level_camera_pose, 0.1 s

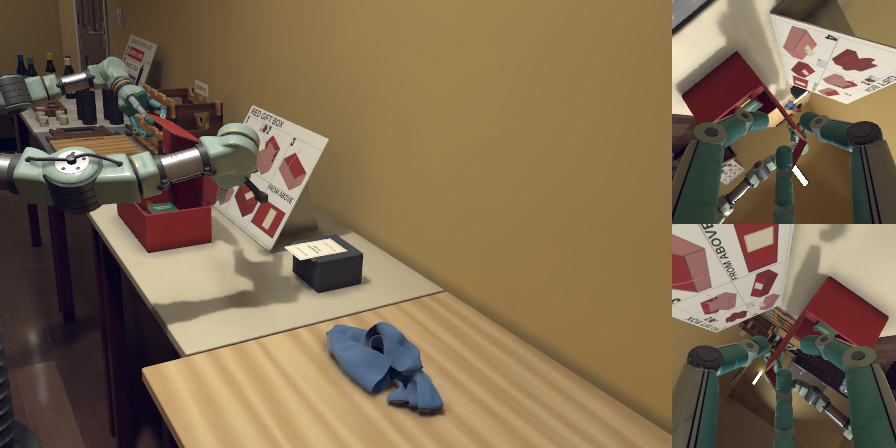R -216 435 1376, -21 50 84, -93 16 -33, 37, tips 0 -26 147, 23 13 147, -23 13 146. L -486 430 1815, 65 49 -58, 74 -21 64, 37, tips 0 26 146, 22 -13 147, -23 -13 146. Base. Camera 635, 2 36 93, 100 -5 0
R446609594479550584407516467037t500500500i500500500m500500500 L378608704565549442574479564037t500500500i500500500m500500500 B500500500

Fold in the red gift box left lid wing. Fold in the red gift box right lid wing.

Rt500501500 L381609704565550443572484567037
